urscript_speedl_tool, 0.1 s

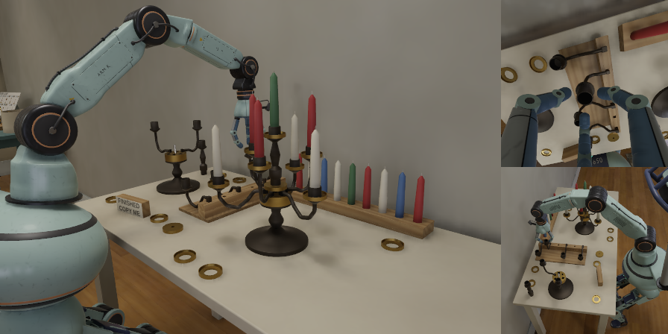R -15 270 1301, 3 100 -3, -2 -3 -100, 46, tips 0 -31 146, 27 15 147, -27 16 147. Base. Camera 1172, -1 26 96, 100 3 0

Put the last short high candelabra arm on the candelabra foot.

speedl(in_tool([0.000, 0.002, 0.064, 0.00, 0.00, 0.00]), a=5)
rq_move(172)
set_thumb([0.000, 0.000, 0.000])
set_index([0.000, 0.000, 0.000])
set_middle([0.000, 0.000, 0.000])
set_base([0.000, 0.000, 0.00])
